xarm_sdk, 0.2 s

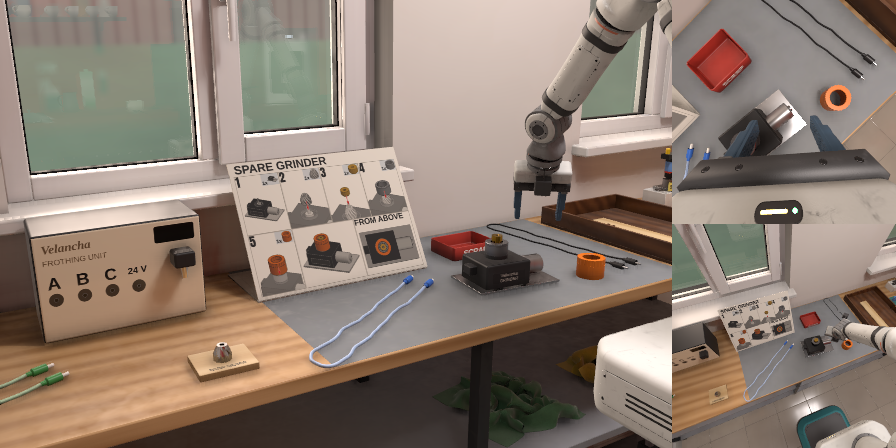R 613 -123 152, 31 -25 -92, -64 -77 -1, 74. Base. Camera -434 893 525, 86 -44 -27, -46 -89 -2
arm.set_servo_cartesian([612.5, -123.1, 151.9, -179.6, -23.1, -39.6])
arm.set_gripper_position(570)
base.move(0.0, 0.0, 0.0)

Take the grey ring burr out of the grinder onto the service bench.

arm.set_servo_cartesian([628.5, -75.4, 156.9, -180.0, -30.9, -34.5])
base.move(0.1, 0.0, 0.0)
